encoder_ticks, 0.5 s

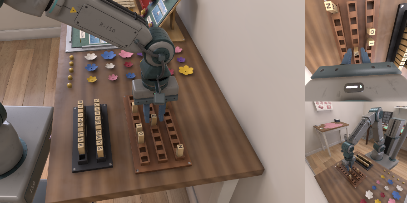R joints 12 17 22 109 -8 55 -87, 509 56 49, 1 0 -100, -98 -19 -1, 28. Torso joints 315. Camera 495 -490 611, 1 73 -68, 100 1 3
2181,2243,2304,3283,1957,2679,1062,28,315

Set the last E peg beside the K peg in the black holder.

2179,2248,2302,3288,1954,2669,1065,0,315
